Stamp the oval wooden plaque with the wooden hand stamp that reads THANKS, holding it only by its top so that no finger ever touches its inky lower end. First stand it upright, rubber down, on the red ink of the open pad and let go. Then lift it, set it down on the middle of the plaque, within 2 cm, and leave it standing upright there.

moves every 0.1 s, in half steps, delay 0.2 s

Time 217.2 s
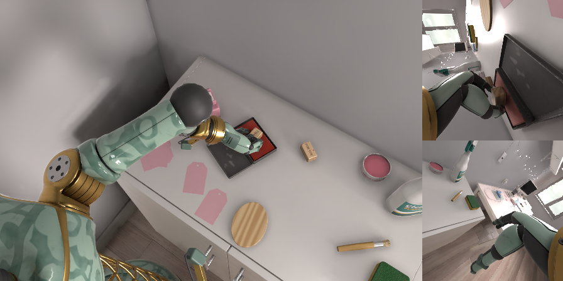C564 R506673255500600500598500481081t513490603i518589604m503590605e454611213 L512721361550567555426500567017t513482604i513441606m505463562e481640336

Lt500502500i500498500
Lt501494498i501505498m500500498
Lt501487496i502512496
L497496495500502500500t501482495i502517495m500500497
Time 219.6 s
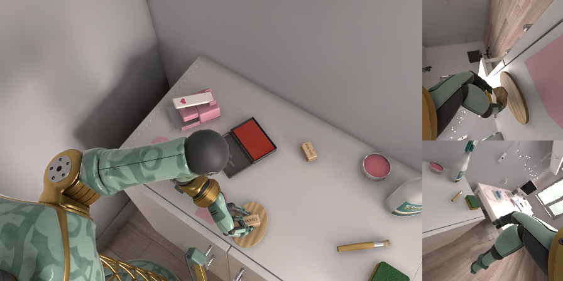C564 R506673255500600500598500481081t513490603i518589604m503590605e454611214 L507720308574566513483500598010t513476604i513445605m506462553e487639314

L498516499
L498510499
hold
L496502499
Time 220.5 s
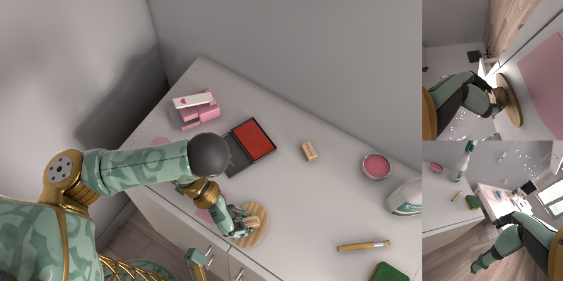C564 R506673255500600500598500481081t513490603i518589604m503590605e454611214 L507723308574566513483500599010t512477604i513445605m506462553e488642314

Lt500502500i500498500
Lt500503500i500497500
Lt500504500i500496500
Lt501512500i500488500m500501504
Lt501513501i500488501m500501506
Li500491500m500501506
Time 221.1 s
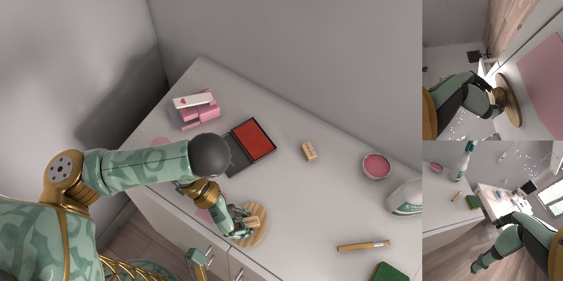C564 R506673255500600500598500481081t513490603i518589604m503590605e454611214 L507724308573567513483500599016t512480604i513441605m506462553e488643314

Li500496500m500500505
Li500498500
Lm500500502
hold
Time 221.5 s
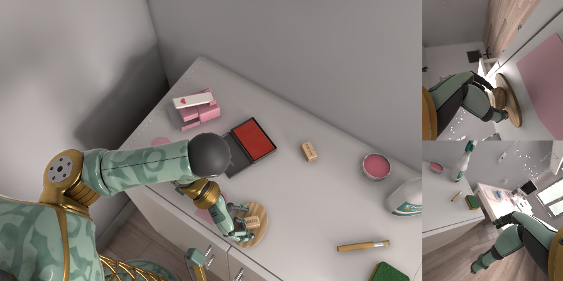C564 R506673255500600500598500481081t513490603i518589604m503590605e454611214 L507723308574567513483500599033t513492605i512430605m506464560e488643314

hold
Lm500500501
L499498497
L499496497
L496484499
L496468499
L496450499
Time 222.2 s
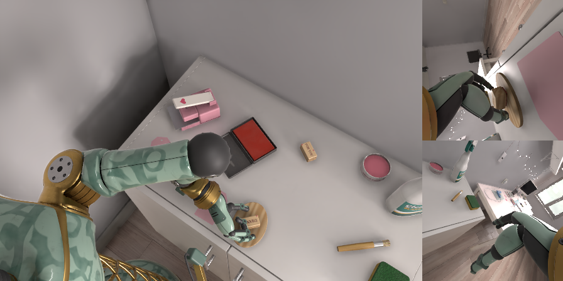C564 R506673255500600500598500481081t513490603i518589604m503590605e454611214 L507723308574567513483500598035t513493605i512428605m505464563e488642314

L498438499e478434497
L498434499
L498438499
L497462497
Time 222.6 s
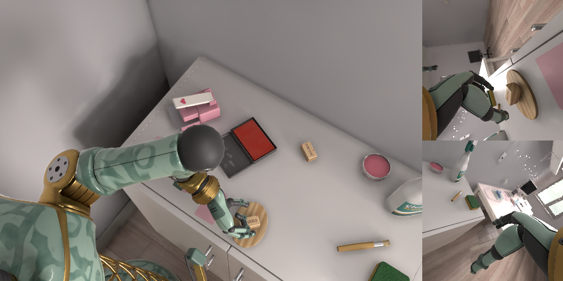C564 R506673255500600500598500481081t513490603i518589604m503590605e454611214 L507713308573567513483500598035t513493605i512428605m505464563e485632313

hold
L500498500
hold
hold
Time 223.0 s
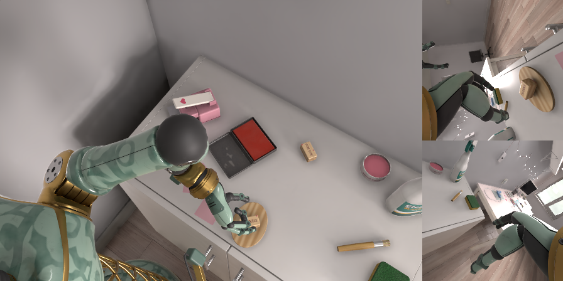C564 R506673255500600500598500481081t513490603i518589604m503590605e454611214 L507705308573567513483500599035t513493605i512428605m505464563e480622312

hold
hold
hold
hold
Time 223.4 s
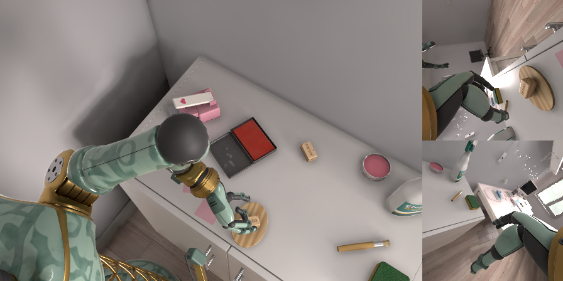C564 R506673255500600500598500481081t513490603i518589604m503590605e454611214 L507705308573567513483500598035t513493605i512428605m505464563e480622312

hold
hold
L496500499
hold
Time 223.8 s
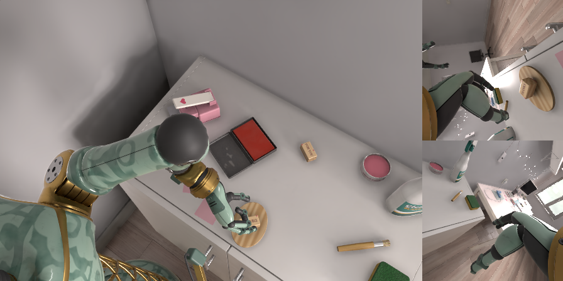C564 R506673255500600500598500481081t513490603i518589604m503590605e454611214 L507705308574567513483500599035t513493605i512428605m505464563e480622312

hold
hold
hold
hold
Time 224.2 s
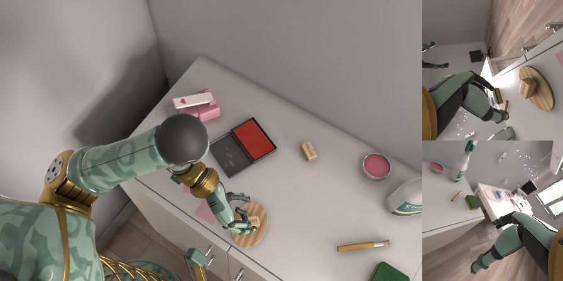C564 R506673255500600500598500481081t513490603i518589604m503590605e454611214 L507705308573567513483500599035t513493605i512428605m505464563e480622312

done
